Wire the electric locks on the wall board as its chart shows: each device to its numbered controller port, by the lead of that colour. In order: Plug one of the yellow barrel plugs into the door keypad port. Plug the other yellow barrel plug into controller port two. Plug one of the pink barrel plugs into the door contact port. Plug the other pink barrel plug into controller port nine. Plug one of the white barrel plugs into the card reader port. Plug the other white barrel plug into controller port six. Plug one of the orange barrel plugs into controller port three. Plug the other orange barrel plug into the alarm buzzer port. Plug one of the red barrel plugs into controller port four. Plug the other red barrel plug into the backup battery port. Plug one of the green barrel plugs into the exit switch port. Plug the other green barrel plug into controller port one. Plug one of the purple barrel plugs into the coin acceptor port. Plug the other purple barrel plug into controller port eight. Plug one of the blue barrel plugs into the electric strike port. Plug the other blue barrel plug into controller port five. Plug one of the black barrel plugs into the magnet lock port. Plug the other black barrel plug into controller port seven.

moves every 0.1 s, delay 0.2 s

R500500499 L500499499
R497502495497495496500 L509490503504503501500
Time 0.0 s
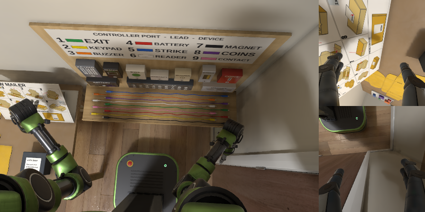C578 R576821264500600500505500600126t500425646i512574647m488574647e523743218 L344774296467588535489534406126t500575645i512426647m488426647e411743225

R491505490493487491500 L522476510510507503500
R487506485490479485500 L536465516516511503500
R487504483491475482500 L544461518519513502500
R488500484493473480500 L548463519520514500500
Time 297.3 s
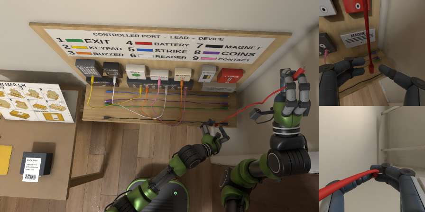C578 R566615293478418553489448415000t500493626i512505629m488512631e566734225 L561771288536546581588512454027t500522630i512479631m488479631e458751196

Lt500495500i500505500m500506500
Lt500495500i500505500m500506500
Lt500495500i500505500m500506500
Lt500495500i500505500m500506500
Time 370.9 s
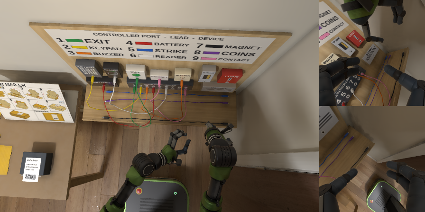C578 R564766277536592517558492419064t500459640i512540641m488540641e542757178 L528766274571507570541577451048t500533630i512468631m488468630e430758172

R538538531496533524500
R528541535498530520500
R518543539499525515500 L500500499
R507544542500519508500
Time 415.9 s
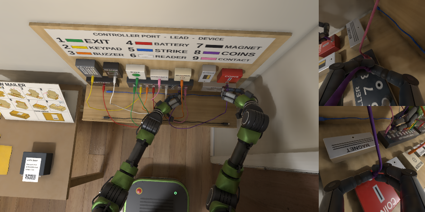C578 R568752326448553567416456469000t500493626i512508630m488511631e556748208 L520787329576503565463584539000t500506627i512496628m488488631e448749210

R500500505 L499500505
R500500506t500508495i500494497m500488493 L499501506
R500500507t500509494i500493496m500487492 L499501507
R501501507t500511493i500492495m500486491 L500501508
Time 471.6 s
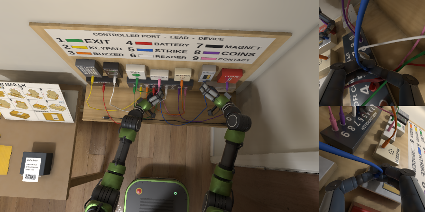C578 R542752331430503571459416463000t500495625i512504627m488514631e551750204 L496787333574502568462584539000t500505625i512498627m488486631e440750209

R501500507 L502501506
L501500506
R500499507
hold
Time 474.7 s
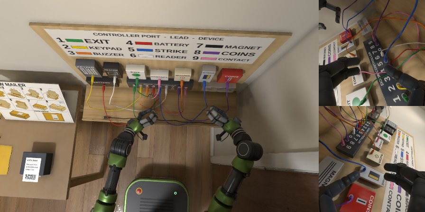C578 R550748301430504571459416464048t500467629i512532631m488532631e547757182 L486775304573503568461584538048t500533630i512468631m488468631e432758177

hold
hold
hold
hold
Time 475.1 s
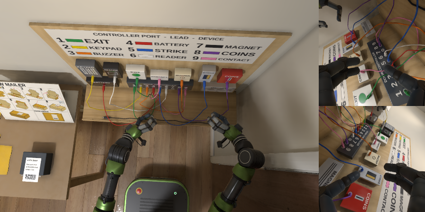C578 R550747296430504571459416464048t500467629i512532631m488532631e545757177 L486773299574502568462584539048t500533630i512468631m488468631e430758170

R501501483492508510500t500491512i500508511m500509511 L503490480497500494500
R502504468484517520500t500488516i500513516m500513516 L508481461493499488500
R502505457478524527500m500511512 L512475446490499484500
R502505455477527529500t500494506m500505505 L516473444488499482500
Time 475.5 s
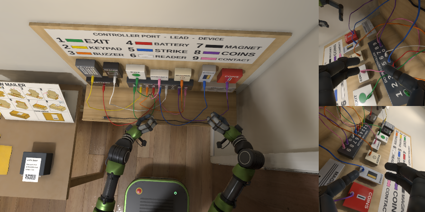C578 R550747294433503574462413469058t500462636i512537637m488537638e545757176 L486772296574501568464586537048t500533630i512468631m488468631e430757169

R503505458477529529500t500497502i500501501 L527477452483498478500
R504506465477531528500m500501501 L540483463478498473500
R506507472479532528500 L553490477473497471500
R507506479480533527500 L561495487470497471500
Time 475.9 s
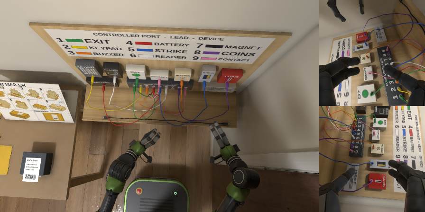C578 R552749280458507590490401503075t500453645i512546646m488546646e537757160 L493763279571496570484596522048t500533630i512468631m488468631e425756157

R509506485482535527500 L565498493467497473500
R511505489484536526500 L566501495465498475500
R512506493485537526500 L564507495464499478500
R513505496486537526500 L561516495464499481500
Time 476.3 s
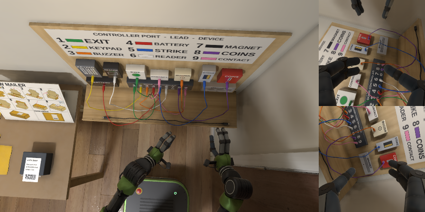C578 R555752273491521597526406523076t500453645i512546646m488546647e533755150 L513761274566497575518598488048t500533630i512468631m488468631e424757163

R513505499487538525500 L555527496465499485500
R513505500487538525500 L547535497468499488500
R513504500487539524500 L531528498478500493500
R513504500487539524500 L515516499
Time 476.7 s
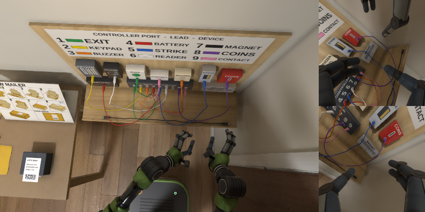C578 R561754272527542587565426516076t500453645i512546646m488546647e537756152 L535769273566515574540576449048t500533630i512468631m488468631e434758177

R513504500488540524500
R513504500489540524500
R513504500489540523500
R514505500490540523500
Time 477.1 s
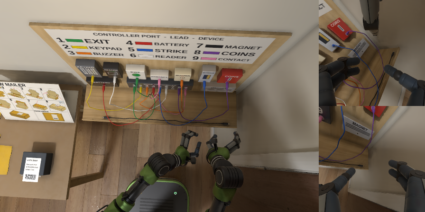C578 R566757272547564562585448490076t500453645i512546646m488546647e540758164 L539774273566521572542569441048t500533630i512468631m488468631e436757180

R515506502490541523500
R515508503491541523500
R515511507493541523500
R515515510495541523500
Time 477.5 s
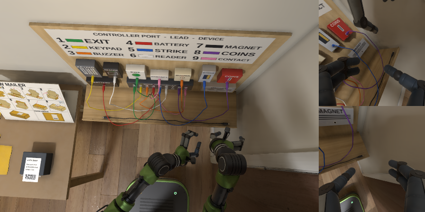C578 R571759272549580534584465459076t500453645i512546646m488546647e543757175 L539774273567521572542569441048t500533630i512468631m488468631e436757180

R516519514497541523500
R516524518499541523500
R516530522501541524500
R515536526502541524500
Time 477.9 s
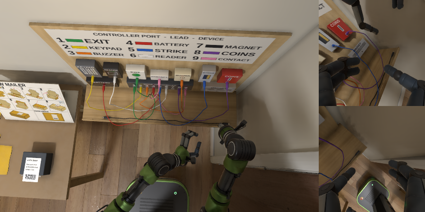C578 R576765276535593507563482424076t500453645i512546646m488546647e547756187 L539774273567521572542569441048t500533630i512468631m488468631e436757180

R513541530504539522500
R510546534504536519500
R504550536504529513500
R498552537503522507500
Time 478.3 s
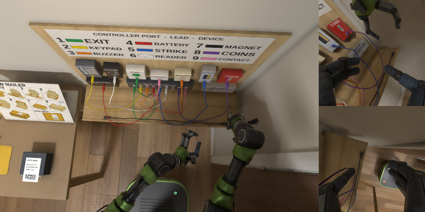C578 R581780286506600498519496402076t500453645i512546646m488546647e552753195 L539774273567521572541569441048t500533630i512468631m488468631e436757180

R492554537502515502500
R490551536502511499500
R492536525
R495518513
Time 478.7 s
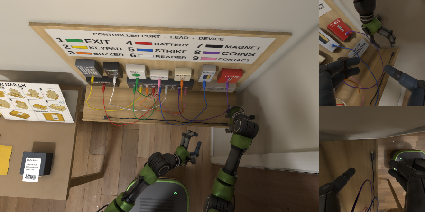C578 R580798299499600498497498400076t500453645i512546646m488546647e552751201 L539774273567521572542569441048t500533630i512468631m488468631e436757180

hold
hold
hold
hold
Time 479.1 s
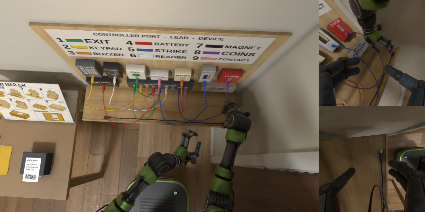C578 R579802303500600500495500400076t500453645i512546646m488546647e552750203 L539774273567521572542569441048t500533630i512468631m488468631e436757180

R499500499
hold
R499500499
hold
hold
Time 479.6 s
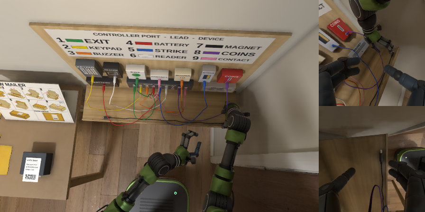C578 R579803303500600500495500400076t500453645i512546646m488546647e552751202 L539774273567521572542569441048t500533630i512468631m488468631e436757180

R502507500
R505514502
R505517502
R504515502
R502512500
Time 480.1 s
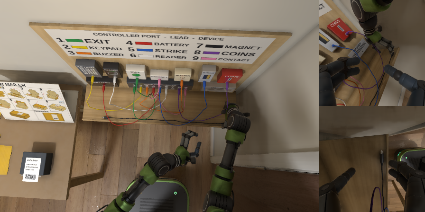C578 R579805303500600500495500400076t500453645i512546646m488546647e552750203 L539774273567521572542569441048t500533630i512468631m488468631e436757180

R501510500
R500506502
R500503504
R499502506
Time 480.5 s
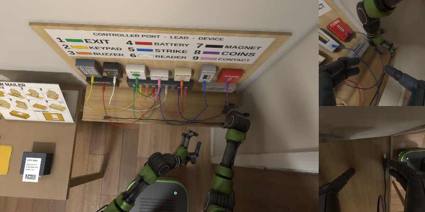C578 R581810304500600500495500400076t500453645i512546646m488546647e553750204 L539774273567521572541569441048t500533630i512468631m488468631e436757180

R499504506
R499505507
R500505508i500499501
R500504510
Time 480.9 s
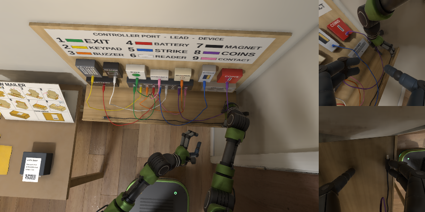C578 R581811306500600500495500400077t500453645i512548646m488547647e553749206 L539774273567521572542569441048t500533630i512468631m488468631e436757180

R500504512i500495501m500497500 L500500500
R500505513i500493501m500495500
R500505513i500492502
R500505514502500501500i500489502m500492500
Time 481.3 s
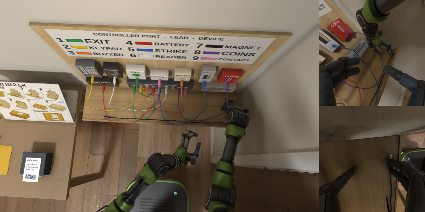C578 R581811309501600499495499400080t500453645i512551646m488550646e554747210 L538774273567521572542569441048t500533630i512468631m488468631e436757180

R500505515i500486502m500490500
R500505514i500486502m500490501
R500505513i500485501
R500500508i500485501m500493501
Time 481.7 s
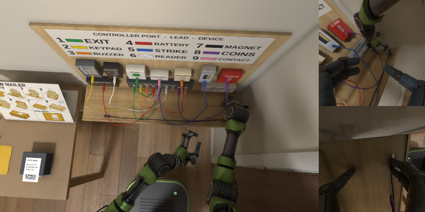C578 R581811313500600498495498400081t500453645i512553646m488550646e555744215 L538774273567521572542569441048t500533630i512468631m488468631e436757180

R500494502t500504497i500494501m500498500
R499489495t500512486i500501500m500502500
R497486491t500513485i500504500
R496484487t500512489i500505500m500502500
